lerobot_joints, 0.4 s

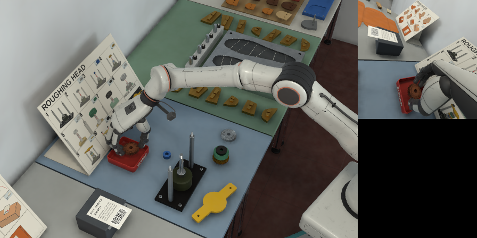R joints -18 52 62 24 51 -79, 765 347 57, 0 0 -100, 47 88 0, 50, tips 22 31 177, 33 103 178, 9 102 178, -14 61 79, -31 59 72. Torso joints 472. Base. Camera -92 1006 1350, 47 -49 -73, -72 -69 0
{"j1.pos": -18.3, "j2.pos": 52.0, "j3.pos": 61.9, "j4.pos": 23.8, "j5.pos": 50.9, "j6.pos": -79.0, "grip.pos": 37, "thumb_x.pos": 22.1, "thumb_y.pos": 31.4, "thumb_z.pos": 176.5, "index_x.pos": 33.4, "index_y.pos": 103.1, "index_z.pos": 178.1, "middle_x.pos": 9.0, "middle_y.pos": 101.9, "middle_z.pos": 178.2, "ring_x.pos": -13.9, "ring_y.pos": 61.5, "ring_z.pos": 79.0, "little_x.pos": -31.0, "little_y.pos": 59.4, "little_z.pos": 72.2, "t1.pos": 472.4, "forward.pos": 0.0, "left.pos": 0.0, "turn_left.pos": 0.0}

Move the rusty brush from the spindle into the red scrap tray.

{"j1.pos": -18.3, "j2.pos": 54.2, "j3.pos": 62.2, "j4.pos": 25.9, "j5.pos": 48.5, "j6.pos": -80.4, "grip.pos": 26, "thumb_x.pos": 21.9, "thumb_y.pos": 37.4, "thumb_z.pos": 175.5, "index_x.pos": 33.3, "index_y.pos": 99.6, "index_z.pos": 177.6, "middle_x.pos": 9.0, "middle_y.pos": 98.4, "middle_z.pos": 177.2, "ring_x.pos": -14.3, "ring_y.pos": 61.1, "ring_z.pos": 79.0, "little_x.pos": -30.4, "little_y.pos": 59.3, "little_z.pos": 72.3, "t1.pos": 472.6, "forward.pos": -0.1, "left.pos": 0.0, "turn_left.pos": 0.0}
